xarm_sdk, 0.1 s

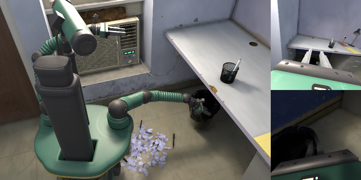R 406 -830 242, 10 -75 -66, -99 -5 -9, 9. L 475 -197 876, 17 -97 -18, -99 -17 0, 32. Camera -863 -374 1628, 73 6 -68, 7 -100 -1
right.set_servo_cartesian([406.2, -829.7, 241.6, -172.6, -48.5, -92.5])
right.set_gripper_position(70)
left.set_servo_cartesian([474.6, -197.0, 876.1, 178.9, -79.9, -79.1])
left.set_gripper_position(250)

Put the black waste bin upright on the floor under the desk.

right.set_servo_cartesian([397.6, -828.9, 239.1, -172.6, -48.5, -92.4])
right.set_gripper_position(53)
left.set_servo_cartesian([475.0, -197.6, 875.9, 178.8, -79.9, -78.9])
